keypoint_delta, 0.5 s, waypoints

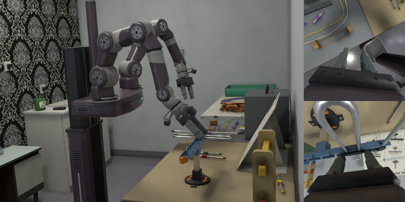R 182 370 1415, 62 75 -24, 34 1 94, 58. L 202 324 2126, 16 91 -39, -84 -9 -54, 40. Base. Camera 535, -1 16 99, 100 6 0

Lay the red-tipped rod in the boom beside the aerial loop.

R501452505501500500501500500 L500500500500500500500500500 B500500500
